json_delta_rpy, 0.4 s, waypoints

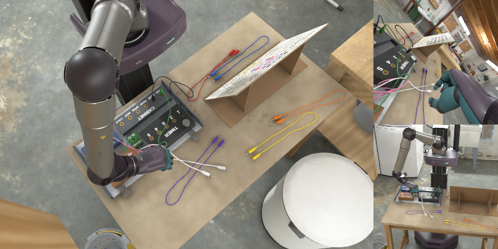R 390 -146 122, 23 23 -95, 7 96 25, 10, tips 15 29 124, 15 65 125, 6 43 74, -10 40 66, -22 39 60. Base. Camera 696 -234 1149, -33 21 -92, 63 77 -5

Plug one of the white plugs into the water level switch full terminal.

{"arm": {"position": {"x": 46.4, "y": 53.4, "z": -17.1}, "rotation": {"roll": -9.5, "pitch": -14.9, "yaw": 24.2}, "thumb": {"thumb_x": 0.1, "thumb_y": -0.6, "thumb_z": -0.1}, "index": {"index_x": -0.2, "index_y": -0.3, "index_z": 0.0}, "middle": {"middle_x": -0.1, "middle_y": 0.1, "middle_z": 0.2}, "ring": {"ring_x": -0.1, "ring_y": 0.0, "ring_z": -0.3}, "little": {"little_x": 0.4, "little_y": 0.0, "little_z": -0.3}}, "base": {"forward": -0.2, "left": 0.0, "turn_left": 0.0}}
